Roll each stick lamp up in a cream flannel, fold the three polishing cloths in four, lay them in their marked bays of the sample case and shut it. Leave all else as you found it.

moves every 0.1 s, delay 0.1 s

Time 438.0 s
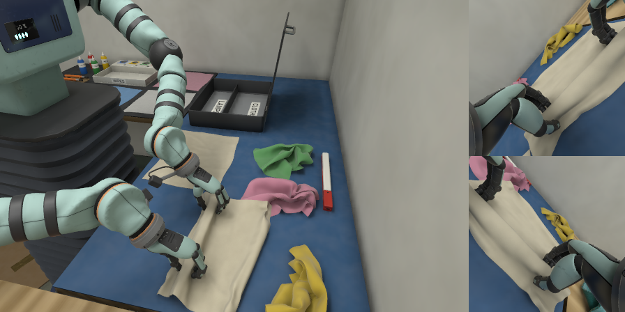C535 R477627332503600500598497479022t513523604i518557605m504558605e385566311 L485627374503600499402503521022t513477604i518442605m503442605e452554448

R500481501 L500481501500500501500
R500478501500500500500e503491492 L500478501
R500474501 L500474501
R501471500 L501471501
R501469500 L501470501e510488504
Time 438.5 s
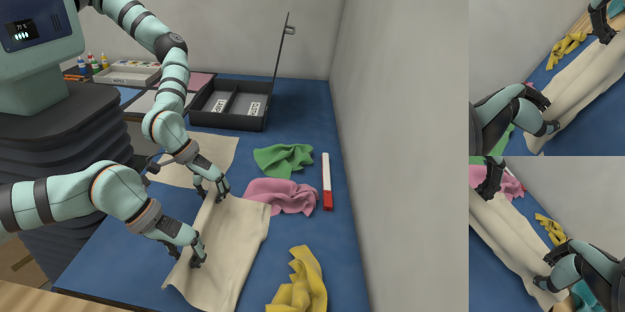C535 R477616332503600499598497478022t514523604i518557605m503557605e385563308 L486616374502600499402502521022t512477604i518443605m503442605e455551451

R499469501 L499470501e510487504
R496470502i499491498 L497470502e508489504
R494469503 L494469503e507490505
R490468504 L489469504
R486469504 L485469505
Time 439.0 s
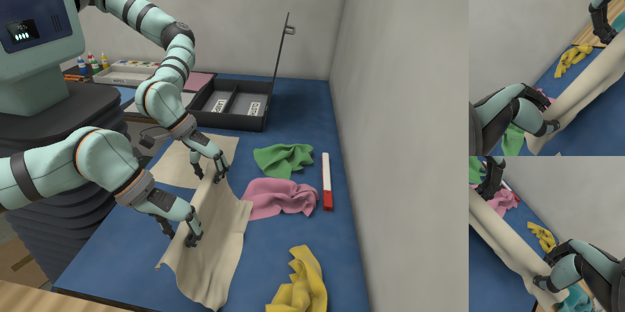C535 R476600333503600499598497479022t514523604i518557605m503557605e386557303 L485600374502600499402502521022t512477604i518443605m503443605e460545454

R483473505 L483473505
R481478505 L481478506
R477483507 L477483507
R473486508 L473487508
R467488509 L468489509e499501500
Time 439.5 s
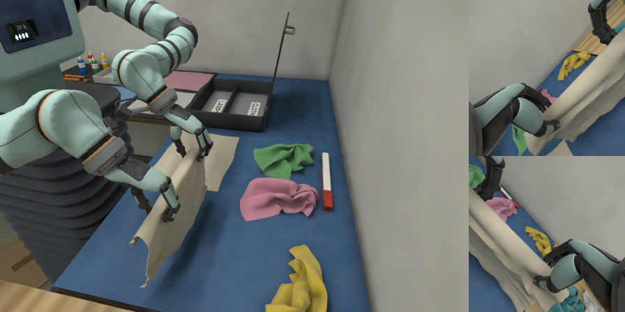C535 R466587335503600499598497479022t514523604i518556605m503557605e381552298 L475587377502600499402503521022t513477604i518443605m503443605e462543457

R463490510 L464490510
R462491511 L462491511
R464493511 L463492511
R469494510e481499498 L468493509
R475495508e477524514 L475495507e501493492
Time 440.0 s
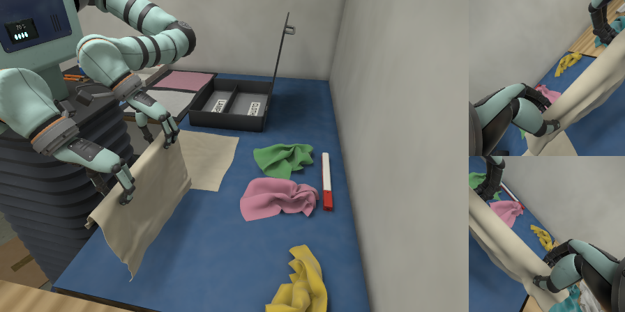C535 R447582340503600499598497479022t514523604i517556605m503557605e369549295 L456582382502600499402503521022t513477604i518443605m503443605e460546456

R486497504e482529518 L487497504e503490494
R495499501 L496498502
hold
hold
hold
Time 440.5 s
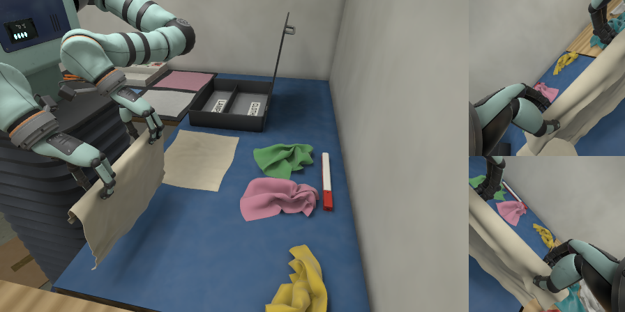C535 R441581341503600499598497479022t514523604i517557605m504557605e362556299 L450581383502600499402502521022t513477604i518443605m503443605e461544454

hold
R498505502 L497506502
R497513502 L497514502
R497517502 L498518502
R498519502 L498519502
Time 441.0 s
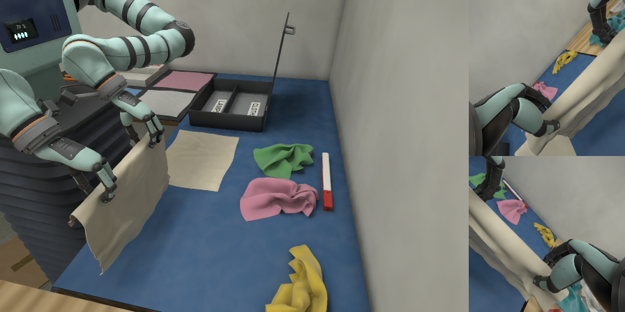C535 R440585341502600499598498479022t514523604i517557605m504557605e360558300 L449585383502600499402502521022t513477604i518443605m503443605e460546455

R501520501 L500519501
R504519500 L504520500
R508519499 L508519499
R511519499 L511519499
R512519498 L513519498
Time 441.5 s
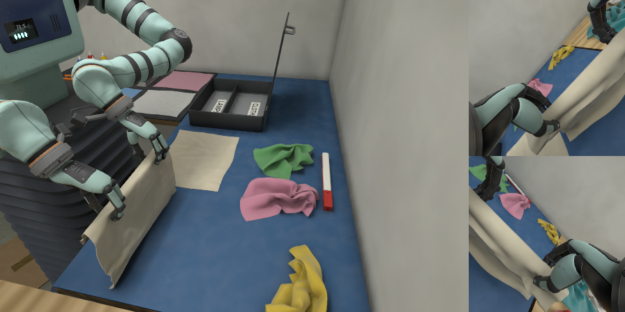C535 R442596341502600499598498479022t513523604i517557605m504557605e358562303 L451596383502600500402502521022t513477604i518443605m503443605e458550456

R513519498 L513519498
R515519497 L514519497
R517519496 L516520497
R518519496 L518520496e501498497
R520519496 L520519496
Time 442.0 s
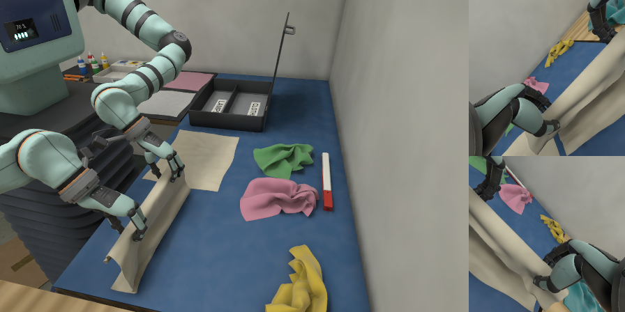C535 R451608339502600499598498479022t513523604i517557605m504557605e362566307 L459608381502600500402502521022t513477604i518443605m503443605e457552457

R520518496 L520517496
R519515496 L519515497
R517513497 L517514497
R515512497 L515512497
R515510497 L514511498
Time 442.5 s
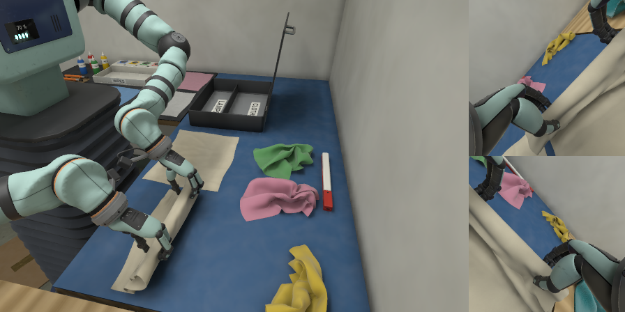C535 R461619336502600499598498479022t514523604i517557605m503557605e370569310 L470619378502600500402502521022t513477604i518443605m503443605e456552454

R514509497 L514510498
R513507497 L513508498
R511506498 L511506498
R510505499 L510505499e498497493
R508504499 L508504499e499497493
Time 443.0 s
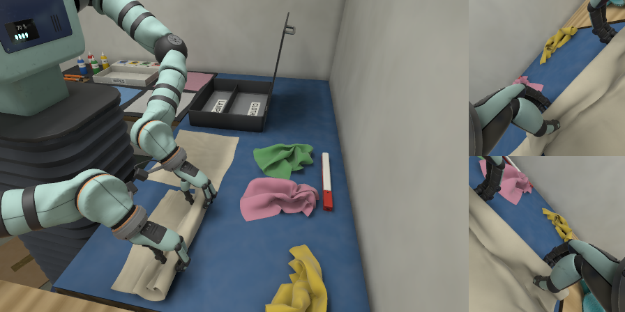C535 R469625334502600499598498479022t514523604i517557605m504557605e377570312 L478625376502600500402502521022t513477604i518443605m503443605e454552451

R507502499 L507502499
R506501499 L505501499
R503500500 L503500500
hold
hold
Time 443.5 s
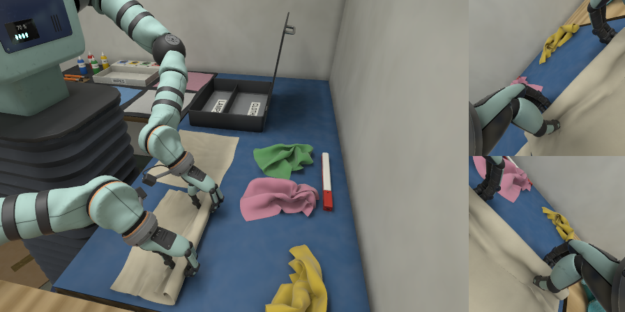C535 R473627333502600499598498479022t513523604i517556605m504557605e380570314 L482627375502600500402502521022t513477604i518443605m503443605e454551448

hold
R499499501 L499499501500500499500
R499500501 L499500501
hold
hold
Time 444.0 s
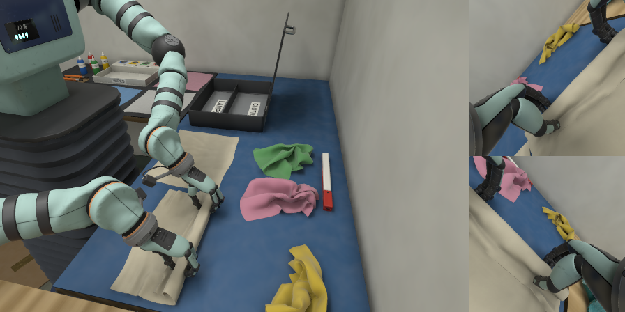C535 R473627333503600499598497479022t513523604i517556605m504557605e380570314 L482628375503600500402503521022t513477604i518443605m503443605e453552448

hold
Rt500512497i500492498 Lt501488497i499507498
R499499500t500510498i500493499m500496499 Li499506498m501504499
R499499500500499500500t500507498i500495499m500497499 Lt501492498i500504499m501502500
Rt499501500i500499500m500500499 Lt500499499i500501500m500499500
R500499501t499494500i500506500m500505500 Lt500506500i500495500m500495500
Rt499493500m500506500 Lt500507500i500495500m500495500
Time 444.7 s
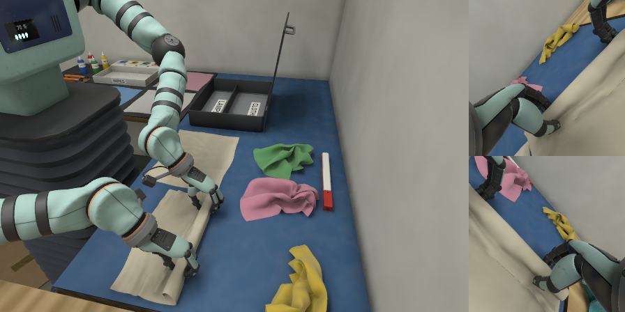C535 R473628333502600499598497479023t513522605i518557606m503557605e380570314 L482628375503600500402503521023t513478604i518442605m504442605e453552448

Rt499493500i500506500 Lt500507500i500495500
Rt500497500m500502500 Lt500504500i500498500
Ri500501500 Lt500501500
R499497501 L499497501t500501500
R499492501 L498492501
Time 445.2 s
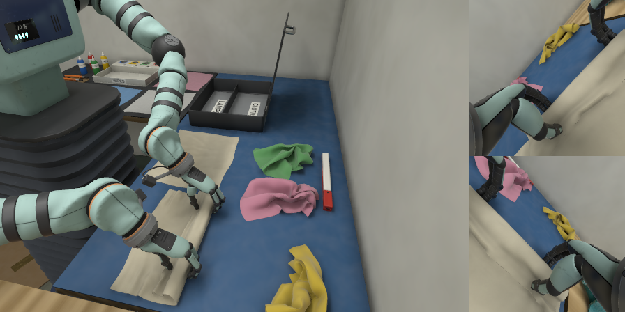C535 R473628333502600499598497479035t513515605i518563606m503563605e380570314 L482628375503600500402503521034t513484604i518437605m504437605e453552448

R499485501m500501500 L498486501i500499500m500499500
R498481501 L499481502
R498481501e501493493 L499481502
R499488501 L499488501
hold
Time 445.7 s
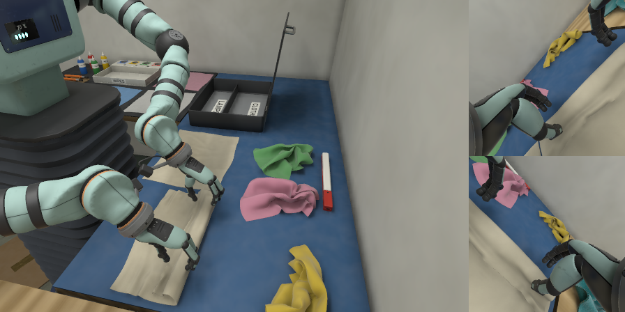C535 R473620333503600499598497479035t513516605i518563606m503564605e380568311 L481620375503600499402503521036t513485604i518436605m504437605e456549450

hold
R490498502 L488498506
R479497502500500499500 L477498511t500499500
R472497502 L468498514499500500500t500500501e501506513
R468497502m500499500 L463498516t500499500e500507513
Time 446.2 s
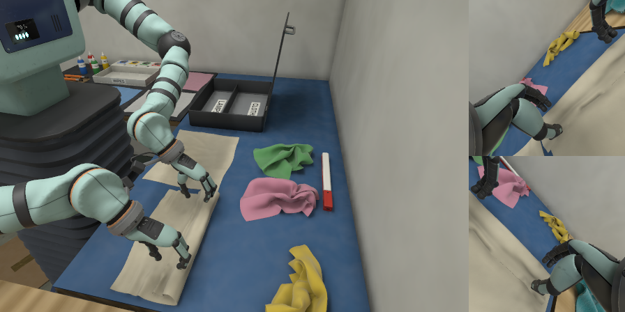C535 R467620333503600500598497479035t513516605i518563606m503564605e376568310 L475620378503600499402503521036t513485604i518436605m504436605e456550453

R466498502 L462498517i500501500m500501500e497511512
R468498502 L464499517i500500501m499500500e495513510
R473498502500500500500 L469499514i500501500m500501500e494511507
R479499501 L476499511
R488499501 L486499506500500500500
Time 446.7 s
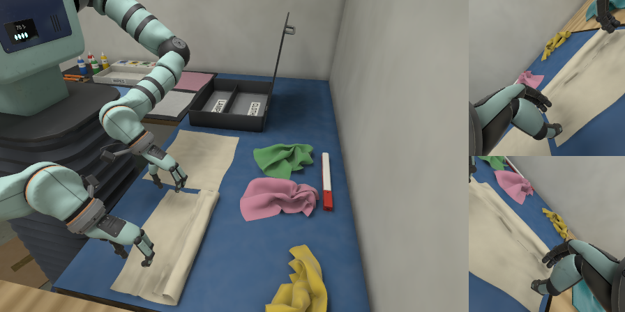C535 R450619334504600499598496479035t513516605i518563606m503563605e360566307 L456619386503600498402503521034t513484604i518437606m503437605e455556460

hold
hold
hold
R499504502t500501500i500499500 L503505501501501499500
R498509503499501499500 L506510500501502499500
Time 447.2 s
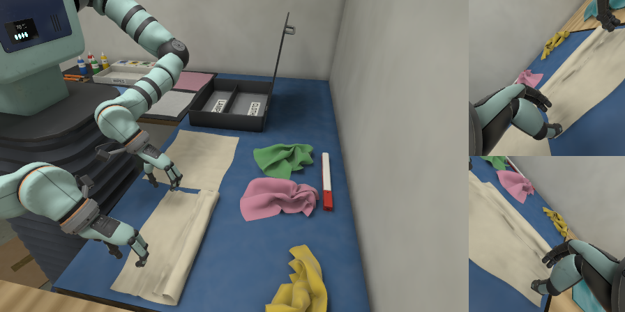C535 R449620334504600500598496479035t513516605i518563606m503563605e358565307 L455620386503600499402503521034t513484604i518438605m504437605e454557461

R498512503m500499500 L506512500500502500500
R498512503 L506512500500502500500
R499511502 L504511500
R499509502 L501508500
R499506501 L500506501
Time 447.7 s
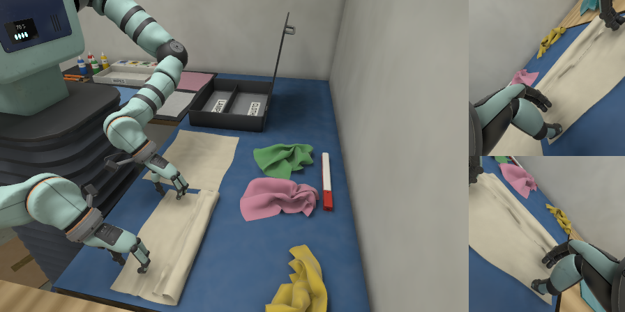C535 R448627335504600499598495479033t513516605i518562606m503562605e357568310 L458627386504600500403504524034t513484604i518438605m504437605e453558459

R499504501 L500504501
L500502501e501498497
R500499501
hold
hold
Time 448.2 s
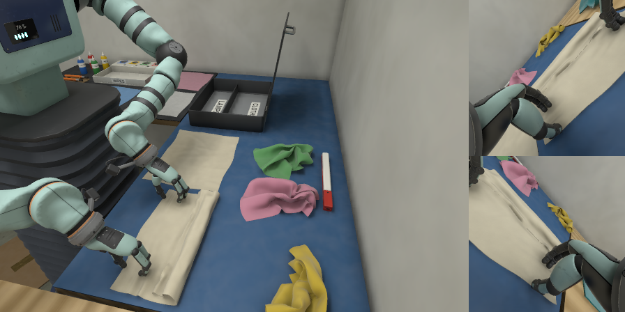C535 R448629335504600499598495479033t513516605i518562606m503562605e357569311 L458629386504600500403504524034t513484604i518438605m504437605e453558459

hold
R499499501 L499499501
R499500501
L499500501
hold
R500500501
L500500501
Lt500500501
hold
R499501501
